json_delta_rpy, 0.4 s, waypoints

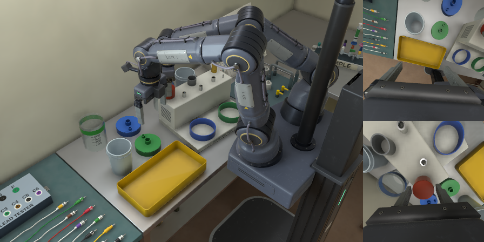R 527 136 188, 0 0 -100, -77 64 0, 64. L 351 379 317, 0 -1 -100, 17 -99 1, 110. Base. Camera -383 999 1121, 52 -54 -66, -72 -70 0

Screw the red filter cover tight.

{"right": {"position": {"x": 0.5, "y": -0.6, "z": 1.4}, "rotation": {"roll": -0.1, "pitch": 0.2, "yaw": 39.7}}, "left": {"position": {"x": -0.2, "y": -0.2, "z": 0.2}}}
